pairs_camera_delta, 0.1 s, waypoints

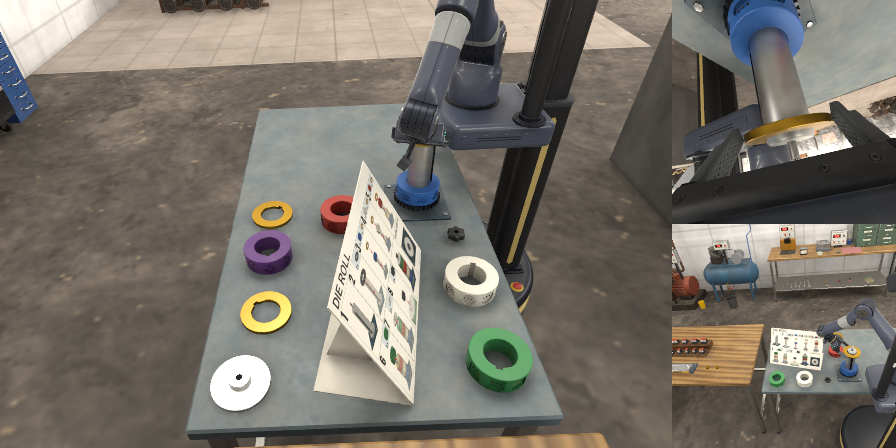R 217 -211 1135, 22 1 98, -97 -13 21, 106. Base. Camera 815, -4 -76 -65

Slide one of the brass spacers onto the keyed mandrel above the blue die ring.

position x=+1 y=+12 z=+18 rotation rx=+0.7 ry=-1.2 rz=-0.6 grip=-6 | base forward=+0 left=+0 turn_left=+0.0
